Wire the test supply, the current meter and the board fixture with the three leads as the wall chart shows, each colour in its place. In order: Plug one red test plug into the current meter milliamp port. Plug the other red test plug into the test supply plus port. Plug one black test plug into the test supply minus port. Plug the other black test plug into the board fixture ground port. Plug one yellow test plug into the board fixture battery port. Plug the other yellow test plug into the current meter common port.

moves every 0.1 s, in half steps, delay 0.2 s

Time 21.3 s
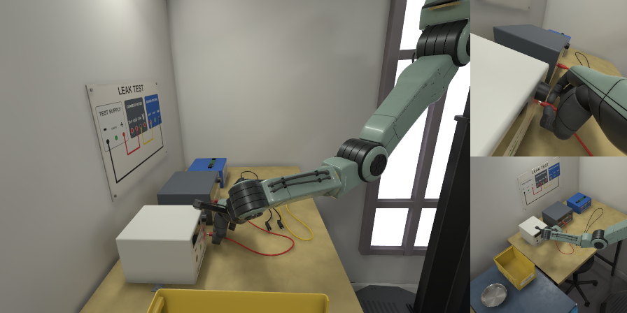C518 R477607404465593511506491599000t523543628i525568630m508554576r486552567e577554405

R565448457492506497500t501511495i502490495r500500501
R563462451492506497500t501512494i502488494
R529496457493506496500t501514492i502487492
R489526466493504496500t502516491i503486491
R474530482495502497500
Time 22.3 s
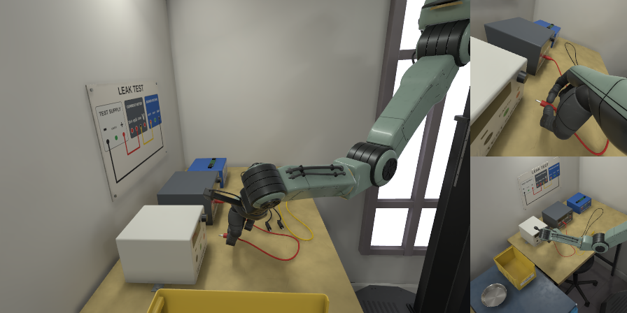C518 R488600391469595504512500599000t523543628i526568630m508554575r486552568e581555400

Rt501506497i501494496
hold
R494500501500498500500
R480500501500496500500
R470498501500494500500
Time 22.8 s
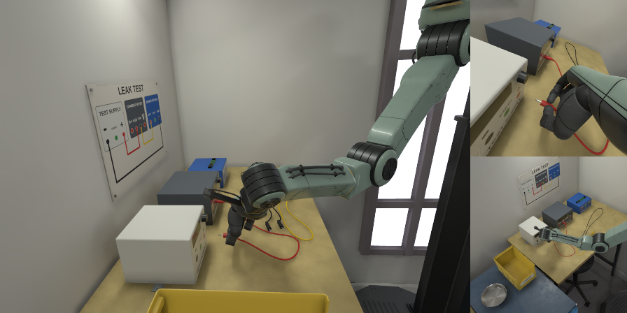C518 R488600390469595504512500599000t523543628i525568630m508554575r486552567e580555400

R467500502501494498500
R471500500500494500500t501507497i502493496r500500501
R480498501t501508496i502492495
R486498503500498500500i501491495
R489500502i501491495
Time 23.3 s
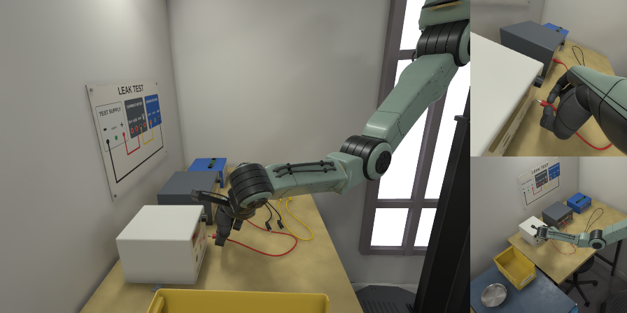C518 R480600391469595502507500600000t523543628i526568630m508554575r486552567e575550400

R490500500
R490498500
hold
R497498501t501510495i502490494
R497500501t502512494i502488493
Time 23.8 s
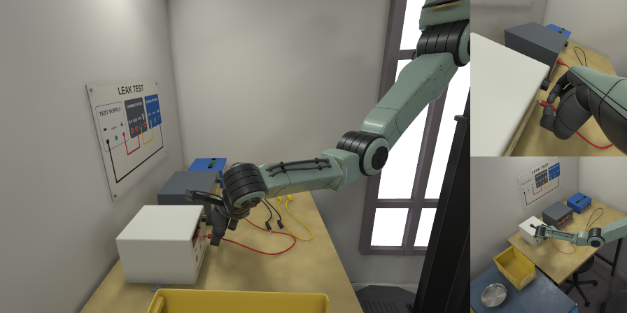C518 R478600391469595502507500600000t523543628i525568630m508554575r486552568e573547399

Rt502513493i503487492
Rt502515492i503485491
hold
hold
R498500496t504515492
